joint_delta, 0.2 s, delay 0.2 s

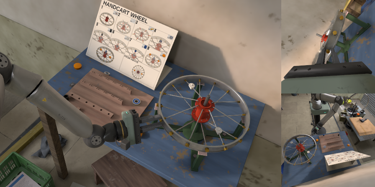R joints -42 77 -49 121 53 -53 -86, 597 -170 129, 74 -67 0, -32 -36 -87, 19. Torso joints 547. Camera 37 -334 916, 61 26 -75, 48 -87 9

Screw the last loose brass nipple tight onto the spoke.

R500498501498506505497491
